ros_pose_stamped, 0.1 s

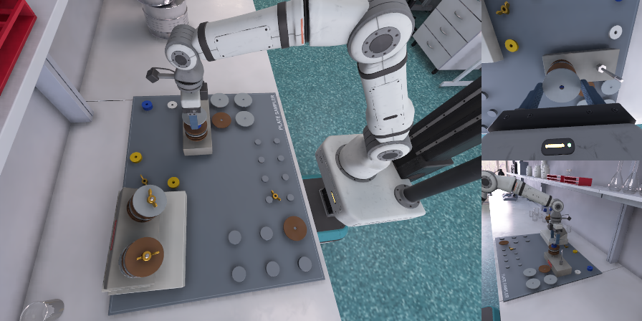R 650 -140 171, 0 0 -100, -1 -100 0, 75. Base. Camera 618 296 710, -15 -44 -89, -99 13 10
pose: {position: {x: 0.6502, y: -0.1400, z: 0.1712}, orientation: {x: 1.000, y: -0.003, z: 0.001, w: 0.002}}
gripper: {position: 0.0749}
base: {forward: 0.0000, left: 0.0000, turn_left: 0.000}

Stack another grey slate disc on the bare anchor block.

pose: {position: {x: 0.6513, y: -0.1394, z: 0.1624}, orientation: {x: 1.000, y: -0.003, z: 0.001, w: 0.002}}
gripper: {position: 0.0638}
base: {forward: 0.0001, left: 0.0000, turn_left: 0.000}
